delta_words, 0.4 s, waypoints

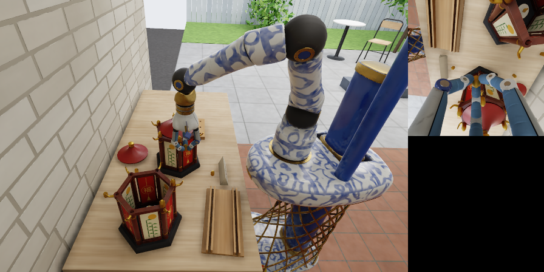R -42 529 644, 1 100 2, -93 0 37, 12, tips 0 -13 147, 12 7 146, -12 8 147. Base. Camera 765, 3 60 80, 100 -4 0

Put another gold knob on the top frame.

R left 124 up 5 near 82 cw 17 tipleft 1 close 12t500509495i490495495m511492494 B500500500
